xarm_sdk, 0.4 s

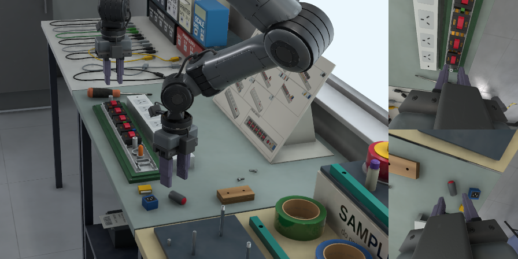R 129 -172 62, 0 -1 -100, -89 -45 0, 42. L 100 300 120, 0 0 -100, -100 1 0, 25. Base. Camera -280 -1317 786, 33 83 -44, 94 -34 5
right.set_servo_cartesian([128.9, -171.5, 62.0, 179.8, -0.2, -63.2])
right.set_gripper_position(383)
left.set_servo_cartesian([100.2, 299.7, 119.8, 179.8, 0.0, -90.6])
left.set_gripper_position(222)
base.move(0.0, 0.0, 0.0)

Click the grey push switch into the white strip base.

right.set_servo_cartesian([128.4, -170.7, 43.9, 179.8, 0.3, -61.7])
left.set_servo_cartesian([100.3, 299.8, 119.8, 179.8, -0.1, -90.6])
